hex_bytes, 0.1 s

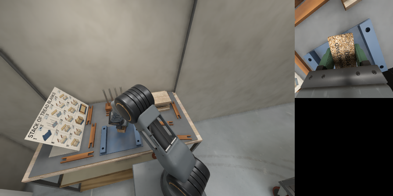R -179 711 431, 4 93 37, 99 0 -10, 55. Base. Head -12 46. Camera 817, 0 72 70, 100 0 0

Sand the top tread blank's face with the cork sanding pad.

90580F77F8248007A684B800800800800800
